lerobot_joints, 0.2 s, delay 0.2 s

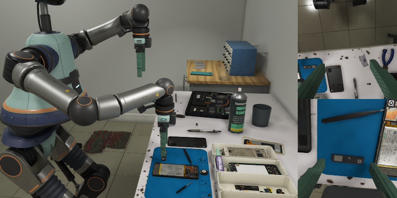R joints 69 28 -69 77 70 -94 44, 521 -165 43, 0 1 -100, 0 -100 -1, 80. L joints 113 17 -89 89 112 -98 74, 410 32 276, 0 0 -100, 0 100 0, 80. Torso joints 268. Camera 588 -1067 563, -13 93 -35, 99 13 -1
{"right_j1.pos": 68.6, "right_j2.pos": 27.9, "right_j3.pos": -69.4, "right_j4.pos": 76.6, "right_j5.pos": 69.6, "right_j6.pos": -94.4, "right_j7.pos": 44.4, "right_grip.pos": 100, "left_j1.pos": 112.8, "left_j2.pos": 16.7, "left_j3.pos": -88.7, "left_j4.pos": 89.2, "left_j5.pos": 111.9, "left_j6.pos": -97.9, "left_j7.pos": 74.2, "left_grip.pos": 100, "t1.pos": 268.5}

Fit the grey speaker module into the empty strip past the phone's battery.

{"right_j1.pos": 66.8, "right_j2.pos": 27.4, "right_j3.pos": -70.0, "right_j4.pos": 75.0, "right_j5.pos": 68.3, "right_j6.pos": -92.1, "right_j7.pos": 43.6, "right_grip.pos": 100, "left_j1.pos": 112.8, "left_j2.pos": 16.7, "left_j3.pos": -88.7, "left_j4.pos": 89.2, "left_j5.pos": 111.9, "left_j6.pos": -97.9, "left_j7.pos": 74.2, "left_grip.pos": 100, "t1.pos": 268.5}
